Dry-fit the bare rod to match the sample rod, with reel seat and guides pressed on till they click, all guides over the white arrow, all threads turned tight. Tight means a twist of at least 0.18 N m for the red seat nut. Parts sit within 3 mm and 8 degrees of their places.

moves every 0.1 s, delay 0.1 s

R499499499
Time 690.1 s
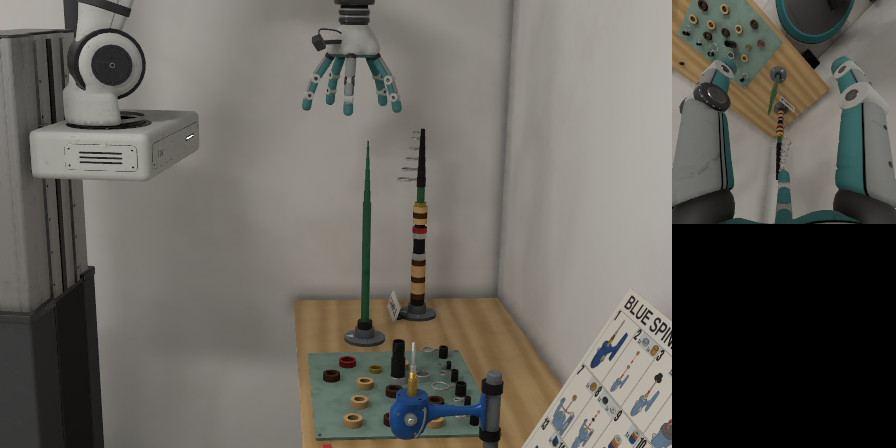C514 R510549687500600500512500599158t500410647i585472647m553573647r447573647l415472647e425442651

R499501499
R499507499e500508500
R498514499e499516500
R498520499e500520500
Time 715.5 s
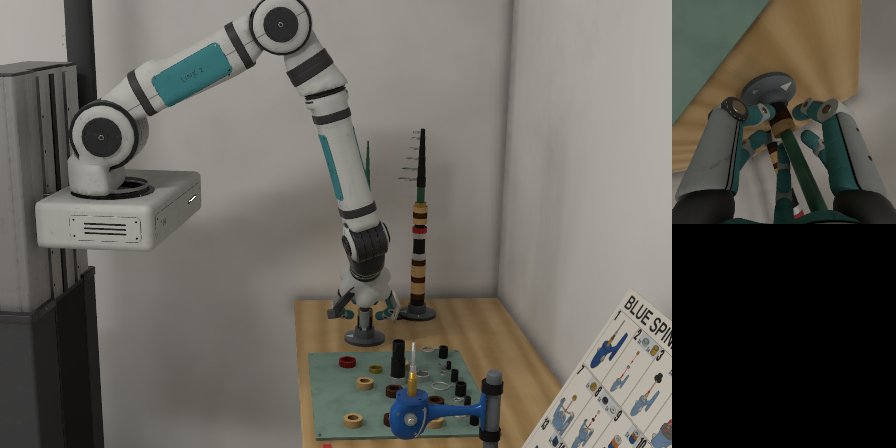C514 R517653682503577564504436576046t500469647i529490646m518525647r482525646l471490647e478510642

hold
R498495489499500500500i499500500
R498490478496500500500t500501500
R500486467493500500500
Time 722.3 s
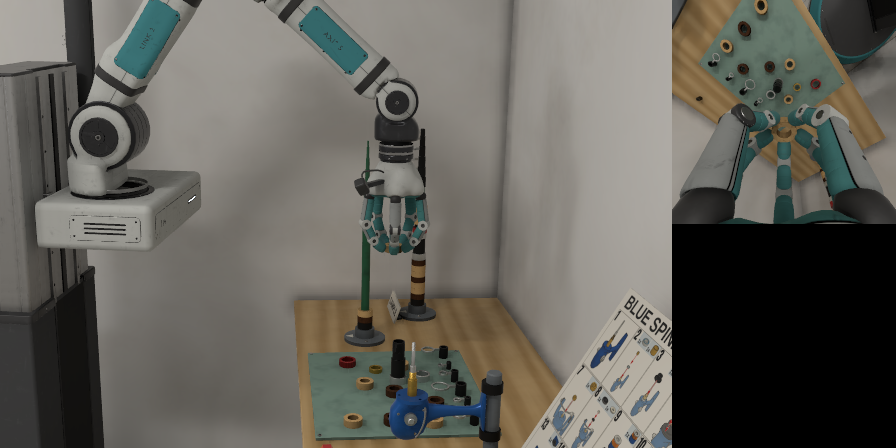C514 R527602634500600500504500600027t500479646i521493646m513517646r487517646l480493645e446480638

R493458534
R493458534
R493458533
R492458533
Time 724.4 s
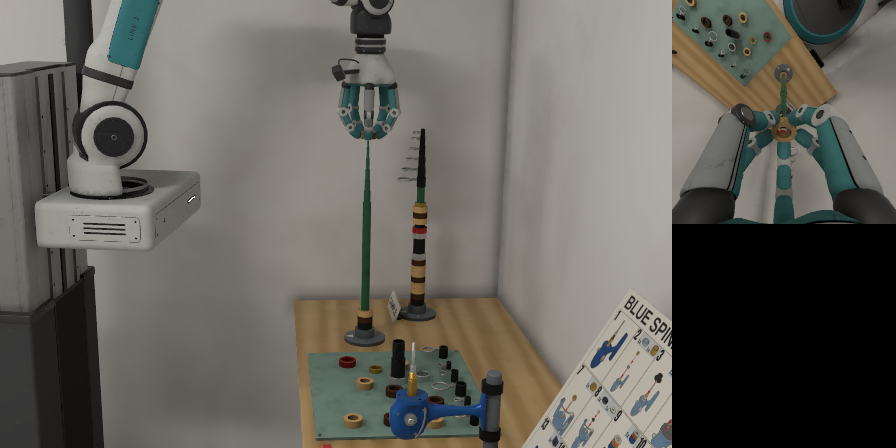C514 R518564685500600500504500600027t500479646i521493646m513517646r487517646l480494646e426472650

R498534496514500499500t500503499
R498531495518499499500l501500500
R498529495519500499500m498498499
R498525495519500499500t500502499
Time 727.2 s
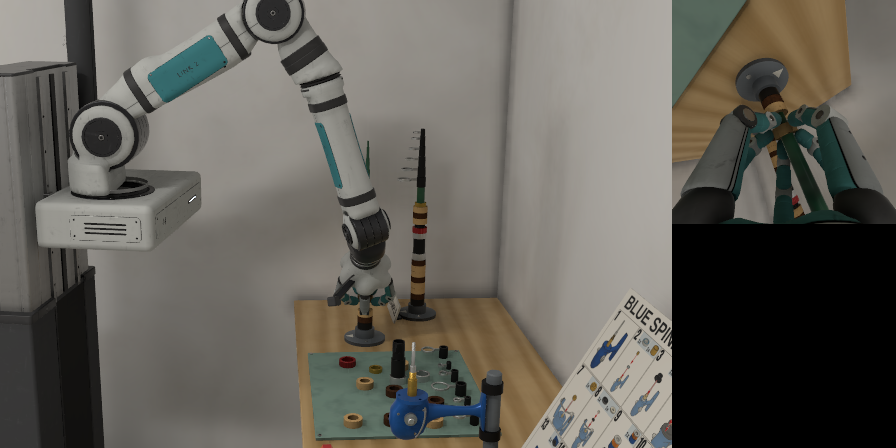C514 R517648683502576565504435576026t500481646i520493646m513518645r487517646l480493645e475506641

Rt500487501i510497501m505508501r495508500l490497501
Rm505507501r495507501
hold
R499499499
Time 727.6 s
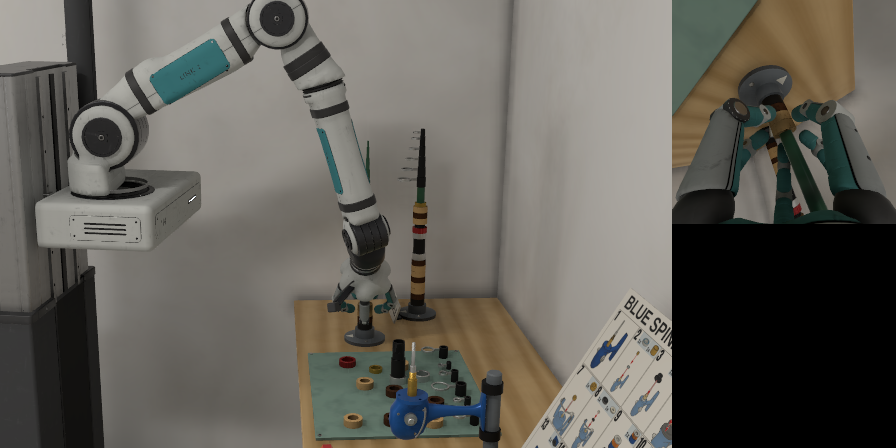C514 R517650683502576564504435576044t500470647i528491646m517524646r483524646l472491646e476508642

R499498497
R499495489498500500500
R499491479496500500500
R501487467493501500500
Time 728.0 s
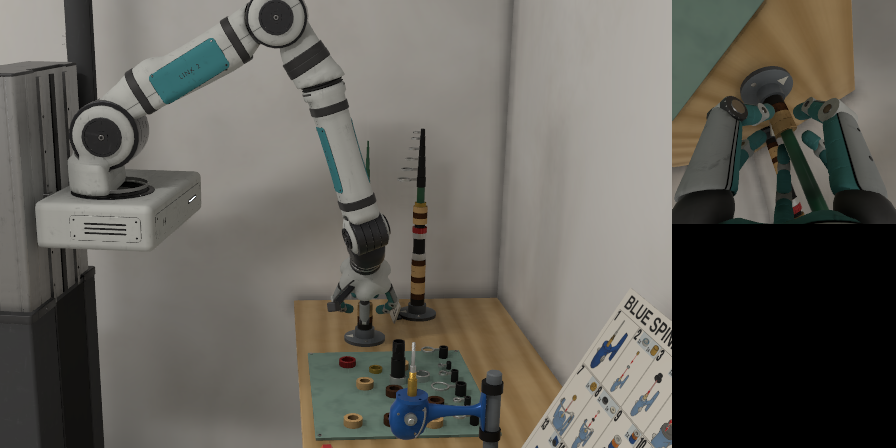C514 R517649681502577563504437577048t500468646i530490647m519526647r481526647l470490646e476507641

R504484458490502500500
R509485456486503501500
R514489458483504502500
R517491459482504502500
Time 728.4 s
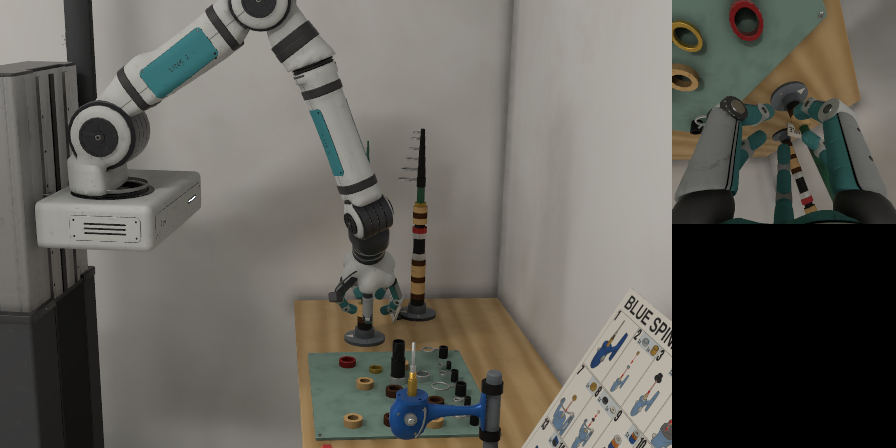C514 R519643664504586551506449586048t500468646i530490647m519526647r481526647l470490646e470499635

R518491460482505502500
R518491460482505502500
R518491460482505502500
R519491459482505502500
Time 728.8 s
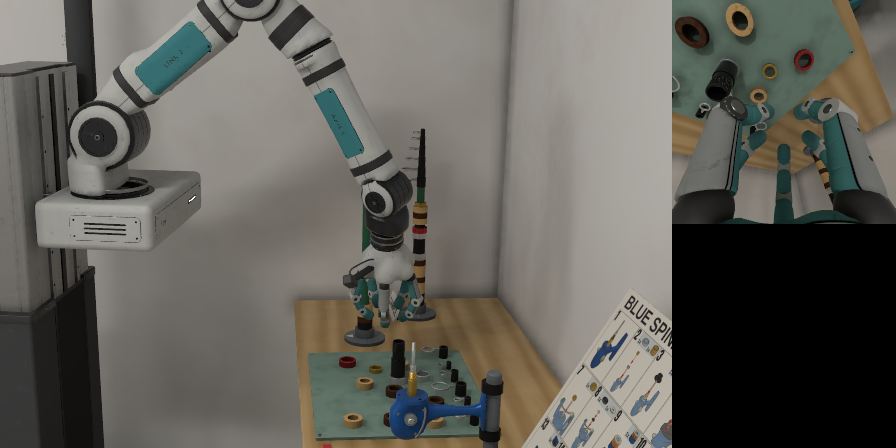C514 R527640645503596527514473595048t500468646i530490647m519526647r481526647l470490646e467496634

R519491458483505503500
R520491456487505503500
R520492453492505502500
R520495451496506501500
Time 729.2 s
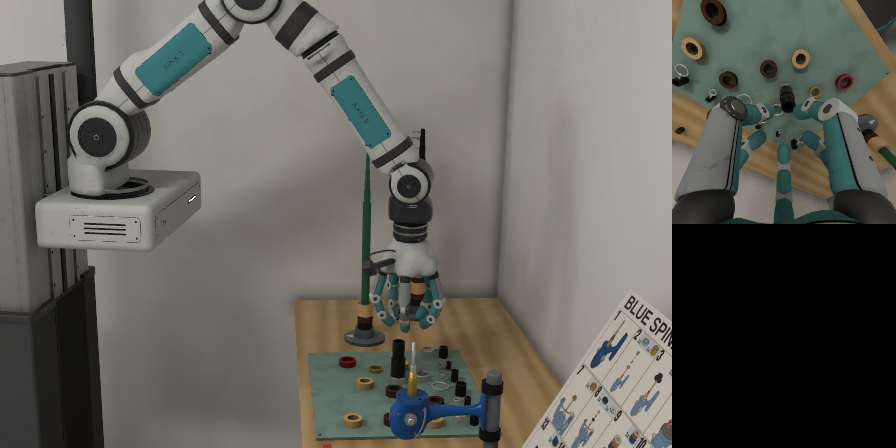C514 R536637626500600504522496597048t500468646i530490647m519526647r481526647l470490646e468498632

R519502453498506500500
R514518465
R508533478499502499500
R503534490
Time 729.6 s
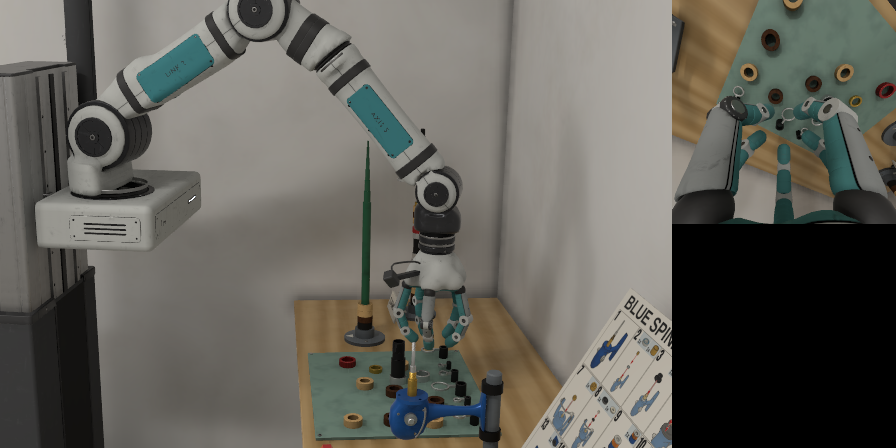C514 R544639607499600501529500596048t500468646i530490647m519526647r481526647l470490646e473505624

R500526498
R499513500
R498504500500500500500
hold
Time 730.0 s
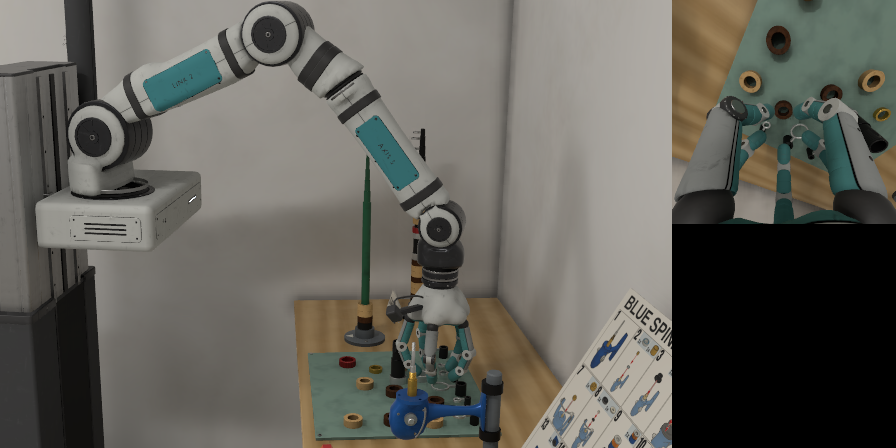C514 R545651604500600500530500595048t500468646i530490647m519526647r481526647l470490646e477513622

hold
R499506500t500501500i498500500m499498500r501498500l501500500
R500515500t500504500i496501500m498496500r503496500l504501500
R500521500t500503499i495501498m497496498r503496498l504501498
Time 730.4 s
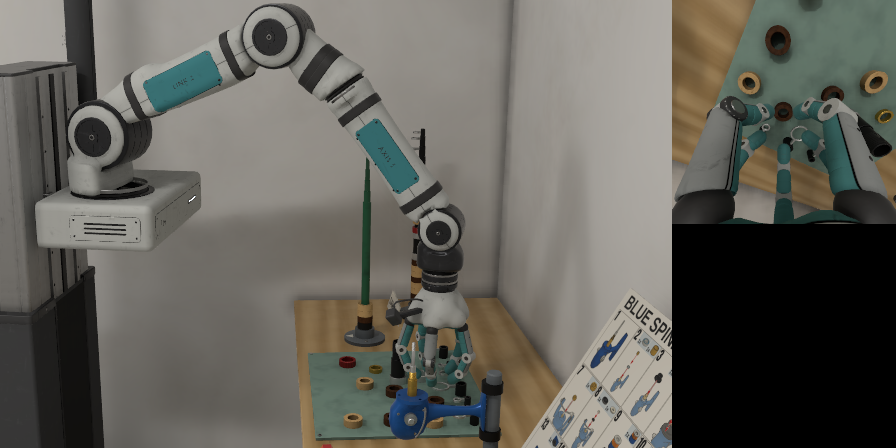C514 R545653604500600500530500595046t500469646i529490647m518525647r481525647l470490646e478514621

R500522500t500501500i499500500m499499500r501499500l501500500
R499521500m499500500r501500500
R499517500t500503499i496502499m497496499r503496499l504501499
R499509500t500501500i500500501m500499500r500499500l500500501
